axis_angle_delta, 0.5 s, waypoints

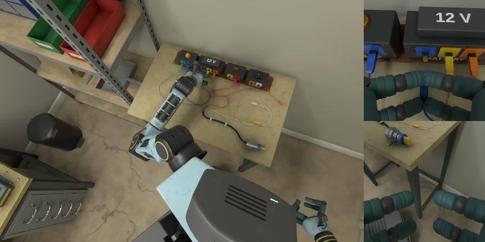R 316 -164 81, 35 74 -57, 91 -42 0, 18, tips 19 -17 109, 19 17 109, -19 17 109, -19 -17 109. L 380 525 41, 60 35 -72, 51 -86 1, 0, tips 19 4 107, 19 -5 107, -19 -8 109, -19 7 109. Base. Camera 73 74 983, 9 32 -94, 79 -61 -13

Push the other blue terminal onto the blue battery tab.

right position: 0.0 0.0 0.0; thumb: 0.0 0.0 0.0; index: 0.0 0.0 0.0; middle: 0.0 -0.1 0.0; ring: 0.0 0.0 0.0
left position: 1.3 0.8 -0.1; rotation: 0.55 0.23 0.80 0.2; thumb: 0.0 0.4 0.0; index: 0.0 -0.3 0.0; middle: 0.0 0.4 -0.2; ring: 0.0 -0.3 -0.2
base: 0.0 0.0 0.0
